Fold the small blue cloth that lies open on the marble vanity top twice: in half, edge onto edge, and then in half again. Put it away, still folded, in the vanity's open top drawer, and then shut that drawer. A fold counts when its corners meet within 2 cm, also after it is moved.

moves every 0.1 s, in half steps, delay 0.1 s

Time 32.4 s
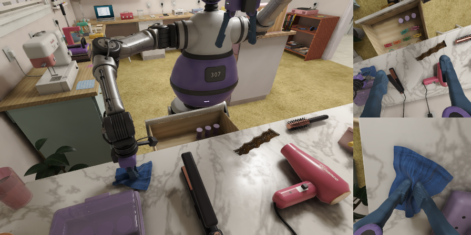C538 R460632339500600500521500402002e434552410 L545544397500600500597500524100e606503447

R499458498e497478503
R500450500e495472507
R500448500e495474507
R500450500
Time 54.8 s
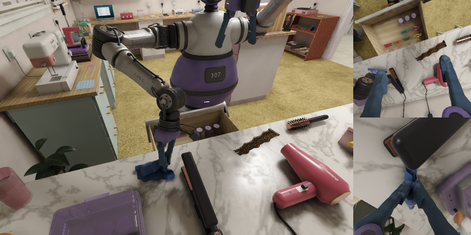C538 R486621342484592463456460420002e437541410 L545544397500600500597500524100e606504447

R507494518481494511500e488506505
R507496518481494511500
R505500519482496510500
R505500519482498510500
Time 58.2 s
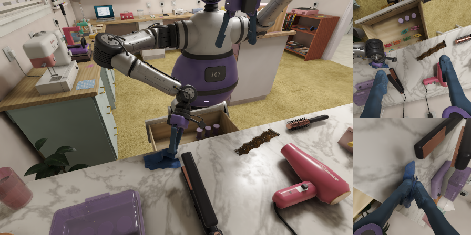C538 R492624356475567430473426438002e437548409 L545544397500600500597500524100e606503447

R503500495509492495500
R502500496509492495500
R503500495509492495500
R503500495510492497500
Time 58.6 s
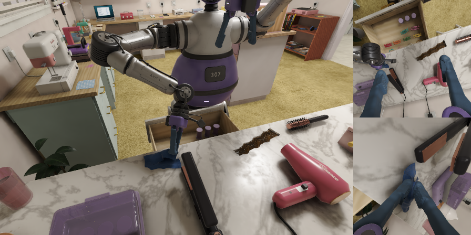C538 R493624355483573434474432431002e434547411 L545544397500600500597500524100e606503447

R503502495510492497500
R505502496510492494500
R505502496510492494500
R503502495509492495500
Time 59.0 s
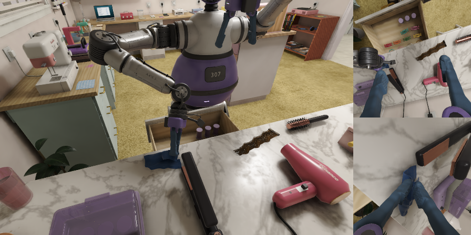C538 R494624354489578439476438425002e432546412 L545544397500600500597500524100e606503447

R503502495507494496500
R503502495507496496500
R503502495509496498500
R502504493509496498500
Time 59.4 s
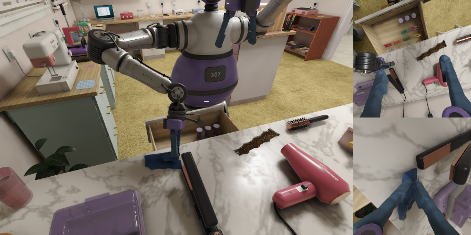C538 R495625352494582443478443421002e431546413 L545544397500600500597500524100e606503447

R503506495509494498500
R502506496509494498500
R502506496509496498500
R502506493509496498500
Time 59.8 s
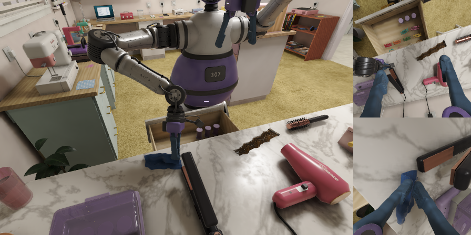C538 R495626351497586449480449416002e431546413 L545544397500600500597500524100e606503447

R502506493510496499500
R502506493509496498500
R502506496509496498500
R502506496507496499500e507494496
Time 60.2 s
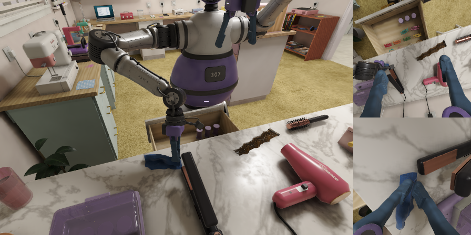C538 R496627350500589455482455412002e432546412 L545544397500600500597500524100e606503447

hold
hold
hold
hold
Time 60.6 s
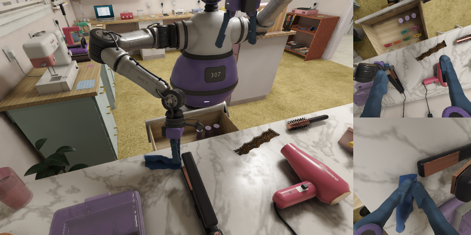C538 R496628349501591458484458411002e433545411 L545544397500600500597500524100e606503447

R499506498506500500500
R499512498511500501500
R500514500513500500500
R498512501513500500500
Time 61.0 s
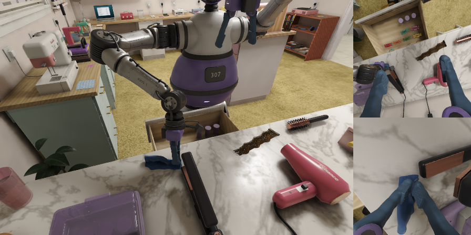C538 R496629349501593462484463409002e434546411 L545544397500600500597500524100e606503447

R494510500510500499500
R489508499508500501500
R476506499
R467506499
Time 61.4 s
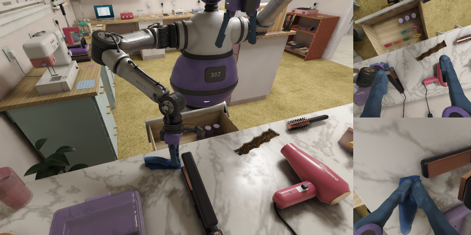C538 R494631349501595469484470406002e435547410 L545544397500600500597500524100e606503447

R466502500
R470498499
R482494497503500500500
R493490498
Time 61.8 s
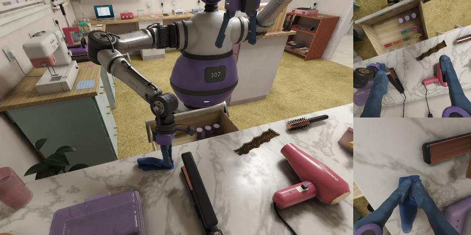C538 R488630349501595470484470406002e431547413 L545544397500600500597500524100e606503447

R500492497506498500500
R500498497508498501500
R500500497508498501500
R502500499508500501500
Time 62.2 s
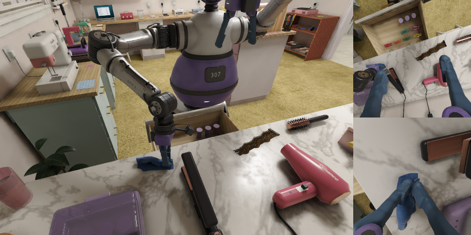C538 R487629348501597474485475404002e431547412 L545544397500600500597500524100e606503447

R500500497508500501500
R500502497508498501500
R500502497510498499500
R500502497510500499500
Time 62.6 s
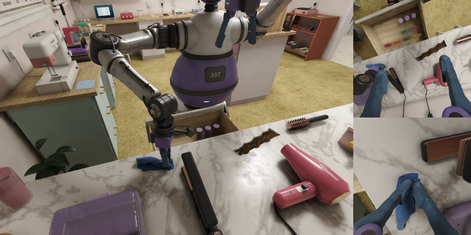C538 R488630348501598481486481403002e433547411 L545544397500600500597500524100e606503447

R499502496508500501500
R499502496508498501500e513494494
R500500497507498499500
R500500497508498501500
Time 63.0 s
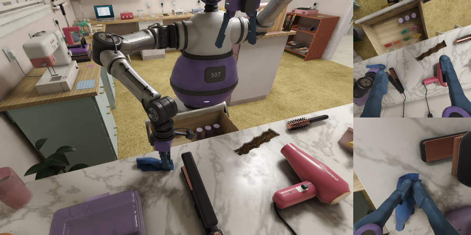C538 R487630347501599487487488402002e436547409 L545544397500600500597500524100e606503447

R500500497508498501500
R500502497508500501500
hold
hold
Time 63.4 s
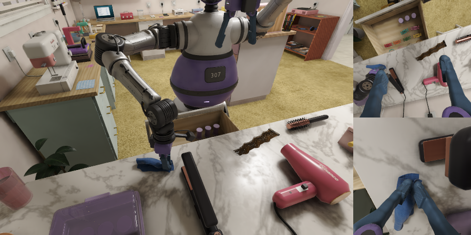C538 R487630346500600493487493401002e439548408 L545544397500600500597500524100e606504447

R500500500
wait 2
R500498503494498500500
R500494506489498499500
R499492508487498500500
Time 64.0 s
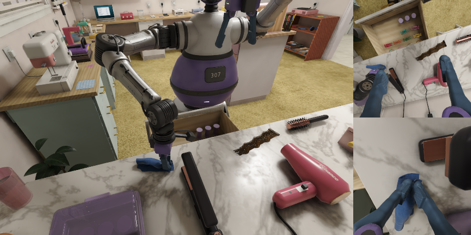C538 R488630346501600492488492401002e438548408 L545544397500600500597500524100e606504447

R499492508486498502500
R499492508486500502500
R499492508486498499500
R499492508486498499500
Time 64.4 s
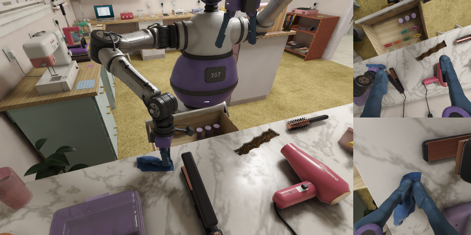C538 R487628348500598481489481402002e434546411 L545544397500600500597500524100e606504447

R501492507487498500500
R501492507487498500500
R501492507484498500500
R499492508487500500500
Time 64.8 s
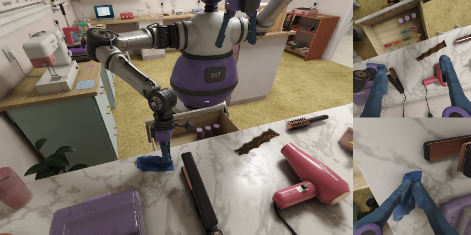C538 R487626350501596471490471405002e429545414 L545544397500600500597500524100e606504447

R501494507490500501512
R501496504493498501500
hold
hold
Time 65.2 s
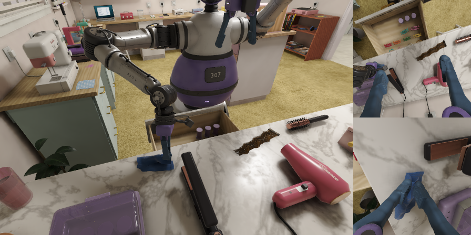C538 R488625351501593463491463408010e427544416 L545544397500600500597500524100e606504447

R500502500500500500512
hold
hold
hold
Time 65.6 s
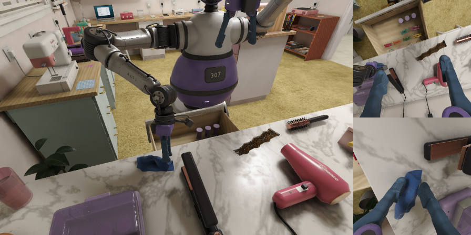C538 R487625351501593463491463408026e427544416 L545544397500600500597500524100e606504447

R501498502500500500508
R507484502
R510470502502500499513e503484500
R504468499506498500500e501482502
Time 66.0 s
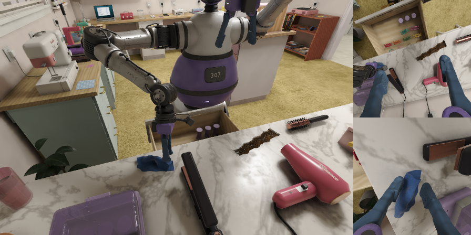C538 R488623352501593463491463408039e427544416 L545544397500600500597500524100e606504447

R489472493511494501524e501486502
R463476484522488505500
R441478477532484504530
R434480475537482503500
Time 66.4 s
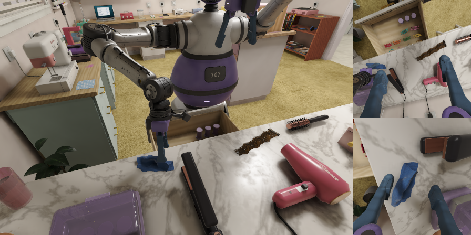C538 R483617349501597475498475403075e427541416 L545544397500600500597500524100e606503447

R437482475535480504516
R452484480527484504500
R468490487518490503500
R484494493508494501500
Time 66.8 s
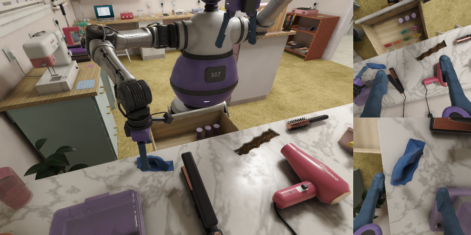C538 R471613345501600498510498401100e430542414 L545544397500600500597500524100e606503447

hold
hold
hold
R502514496507506502467
R504528492517514501460
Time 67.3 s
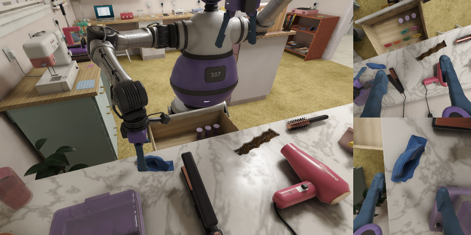C538 R470612344501600500512500401100e432542413 L545544397500600500597500524100e606503447

R507540489524520501460
R507544489525522502460
R506542495520516502460e553530473
R504538499510508499460e531522484
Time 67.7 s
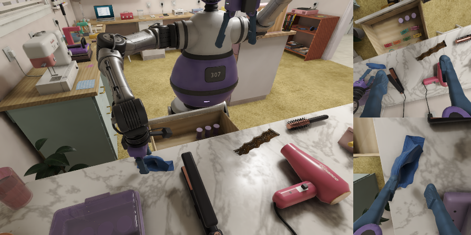C538 R471620342501599517498517401043e443548406 L545544397500600500597500524100e606503447

R501536504503504500482e510516494
R499536511
R501524517
R501514520
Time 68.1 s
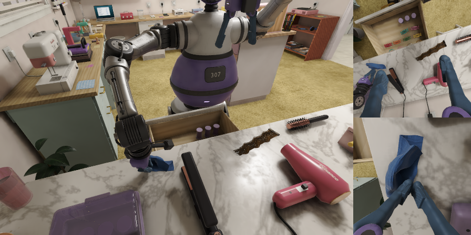C538 R472629343501598521494521402000e446552404 L545544397500600500597500524100e606503447

R500512516
R501512510500498500513
R498506504497496500500
R496500501494494500524
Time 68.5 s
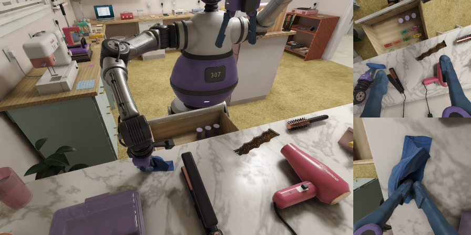C538 R472631346501598521495521402000e443553406 L545544397500600500597500524100e606503447

R493502495493492501500
R492506494493492501511
R492506494493492501500
R492506496494492500512
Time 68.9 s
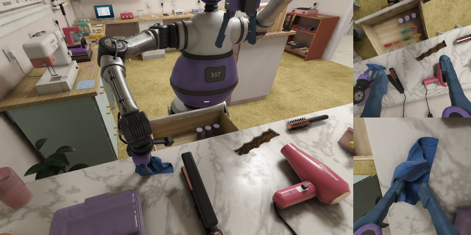C538 R471630346500599515501515401034e440551407 L545544397500600500597500524100e606503447

R490506495493492501500
R490508495492492499512
R490508495492492499500
R490510495492492499512
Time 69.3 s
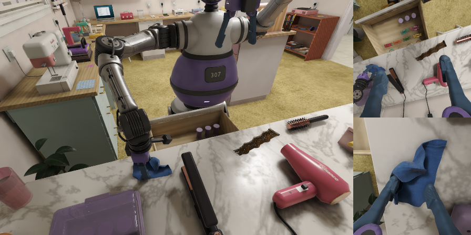C538 R469630345500600509506509401056e437550409 L545544397500600500597500524100e606503447

R490508495493492501500
R489508496494492500511
R488508495497490500500
R488508495500492500511
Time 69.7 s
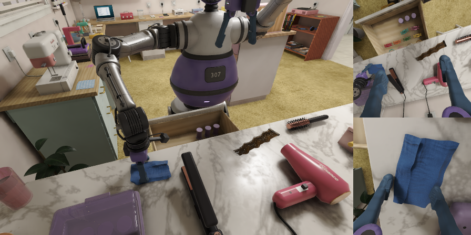C538 R468631344500600503512503401078e434550410 L545544397500600500597500524100e606503447

R488508495500492500500
R488508495499492498512
R488510495500492500500
R489504493498492501500
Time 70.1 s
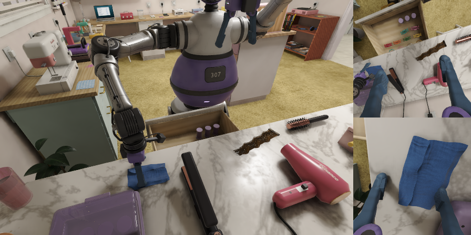C538 R465632342500600501518501402100e433551411 L545544397500600500597500524100e606503447

R492490496e500490500
R496470498e497480505
R499450498e497478503
R493442498502498499500e494478505
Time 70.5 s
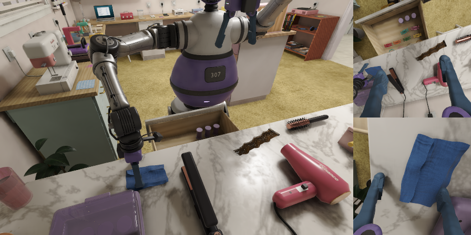C538 R464629341500600500522500402100e432549411 L545544397500600500597500524100e606503447

R484438493502494499500e492478509
R475440492500490500500e492480506
R478452492500492500500
R484466493500494500500
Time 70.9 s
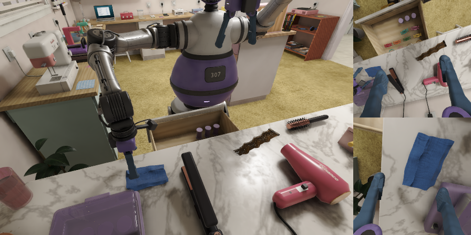C538 R460616340501600500526500403100e431544413 L545544397500600500597500524100e606503447

R489484496
hold
hold
hold
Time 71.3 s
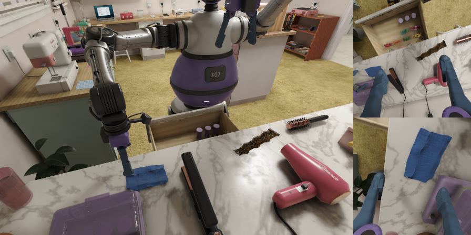C538 R458611340501600500529500404100e430543414 L545544397500600500597500524100e606503447

R516514497500500500486
R533530493500500500463
R545542488
R549548487500502500460
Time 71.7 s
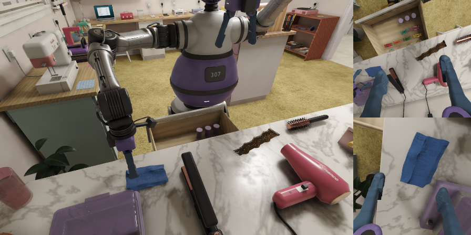C538 R463615339501600500529500404094e432544412 L545544397500600500597500524100e606503447

R541544489500502500472
R525536495
R512534498e514510491
R504534499
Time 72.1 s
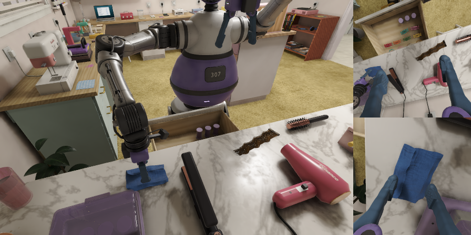C538 R470626337500600501528501404056e439549407 L545544397500600500597500524100e606503447

R502532499
R500530500500500500494
R500518497
R502506493498500501492
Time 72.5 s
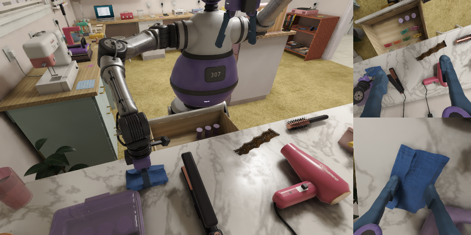C538 R470631337500600501528501404050e440552407 L545544397500600500597500524100e606503447

R502506493
R502506493500500500493
R501506492
R501506492499500498493
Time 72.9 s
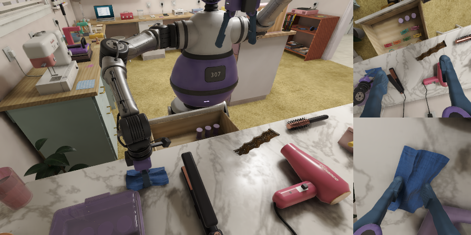C538 R471631335500600501528501404035e442552406 L545544397500600500597500524100e606503447

R502506493
R502506493500500500500
R500506494
hold
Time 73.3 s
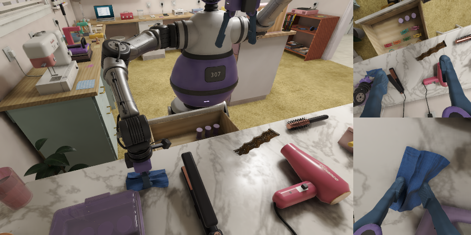C538 R471631334500600501528501404029e444553405 L545544397500600500597500524100e606503447

hold
R498506504500500500508
R498504507500500500516
R496504511
R495504512500500500523
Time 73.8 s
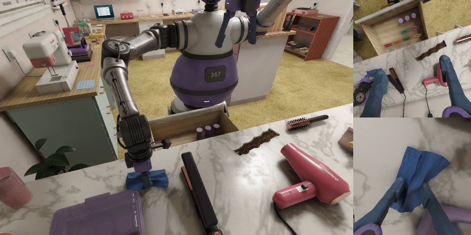C538 R471631334500600501528501404029e443553405 L545544397500600500597500524100e606503447

R495506512
R496506511500500500507
R496506511
R495504510
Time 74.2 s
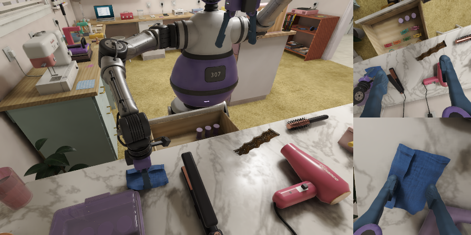C538 R471631336500600500528500404058e441552407 L545544397500600500597500524100e606503447

R495486507
R493468501e491478508
R476458494e491478505
R460462489500498500500e488486508
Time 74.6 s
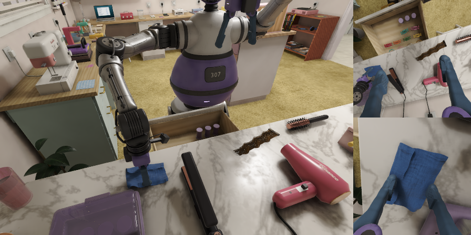C538 R470628337500600500528500404059e439550408 L545544397500600500597500524100e606503447

R456474488
R463484490500498500500
R478494495
hold
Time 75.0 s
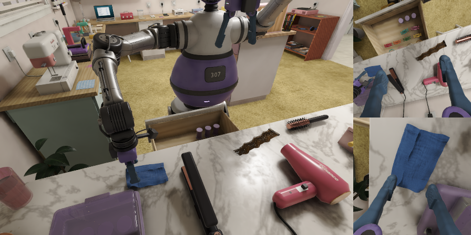C538 R461621335500600500529500404059e436548409 L545544397500600500597500524100e606503447

R500500500
hold
R504500499500500500485
R516502497500504500500
R529506494500508500460
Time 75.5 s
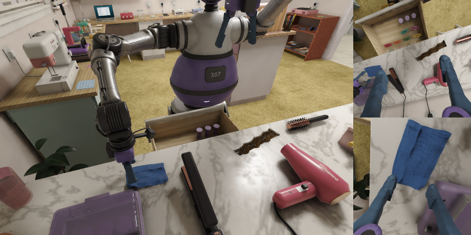C538 R461621335500600500529500404059e436548409 L545544397500600500597500524100e606503447

R540508492500510500500
R546510493500510500492
R535518494500508500500
R519524497
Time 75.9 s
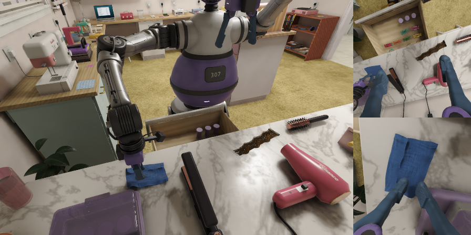C538 R470623333500600500522500402016e442550406 L545544397500600500597500524100e606503447

R507528499
R503530500e507510496
R500528500e507506496
R497522503
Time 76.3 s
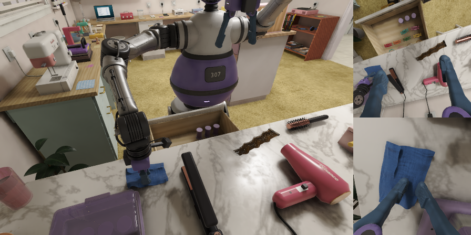C538 R471629333500600501521501402016e444552405 L545544397500600500597500524100e606503447

R493514516
R488506529500498500500
R484506537500496500500
R483506538
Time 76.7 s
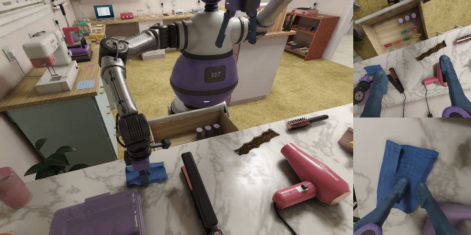C538 R470631336500600500521500402016e440552407 L545544397500600500597500524100e606503447

R483504538503496500500
R483504538
R484506537501496502500
R483506538
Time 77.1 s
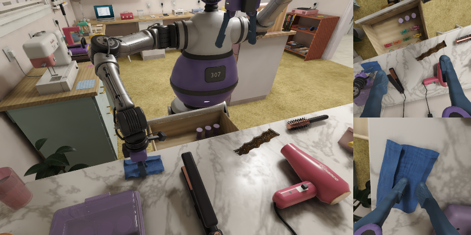C538 R467631344500600500524500403016e432550412 L545544397500600500597500524100e606503447

R484504540502498499500e468490524
R484504540502496499500
R483504538503496500500
R483504538
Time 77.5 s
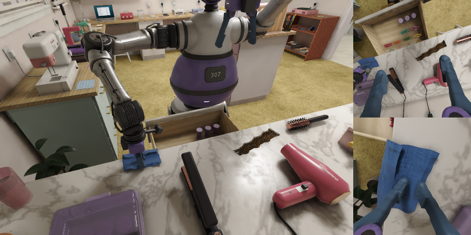C538 R464631352501600499526499404016e425548417 L545544397500600500597500524100e606503447

R483504538501496502500
R484504537500496500497
R491504523
hold
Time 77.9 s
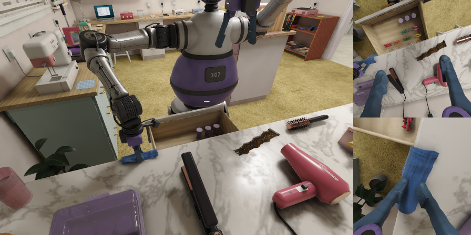C538 R460631360500600499529499404016e418548423 L545544397500600500597500524100e606503447

R498504501
hold
hold
hold
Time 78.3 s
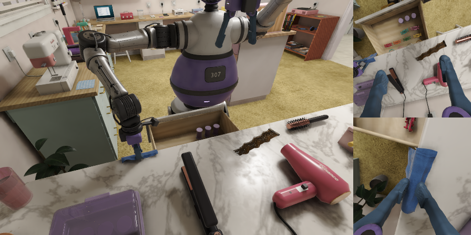C538 R460631361501600499529499404013e418548423 L545544397500600500597500524100e606503447

R498504501503500500503
hold
hold
hold
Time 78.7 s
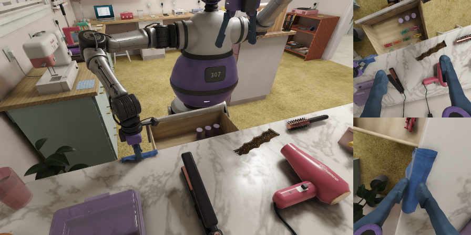C538 R460631361501600500529500404016e418548423 L545544397500600500597500524100e606503447

hold
hold
hold
hold
